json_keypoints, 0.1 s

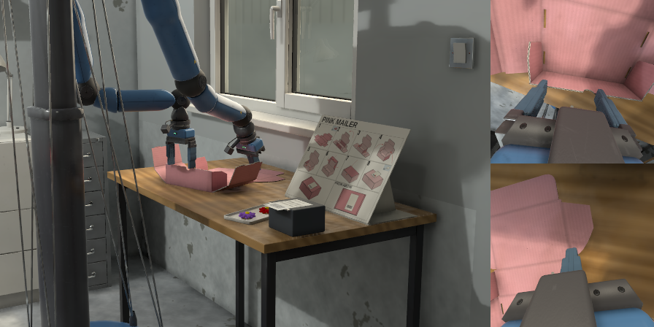R 632 -107 812, 43 7 -90, 5 -100 -5, 0. L 392 30 846, 1 0 -100, 4 -100 0, 93. Base. Camera -1270 -1868 1312, 71 68 -18, 69 -72 0
{"right": {"points": [579.8, -115.0, 919.5, 631.2, -96.8, 812.2, 632.1, -116.7, 811.1]}, "left": {"points": [390.6, 29.5, 966.0, 393.9, -27.0, 846.0, 389.4, 86.3, 846.1]}, "base": [0.0, 0.0, 0.000]}

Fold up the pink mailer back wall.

{"right": {"points": [572.6, -116.1, 923.9, 622.9, -98.0, 816.0, 623.8, -117.9, 814.9]}, "left": {"points": [391.0, 28.5, 953.8, 393.8, -27.9, 833.5, 389.1, 86.0, 834.0]}, "base": [0.0, 0.1, 0.001]}
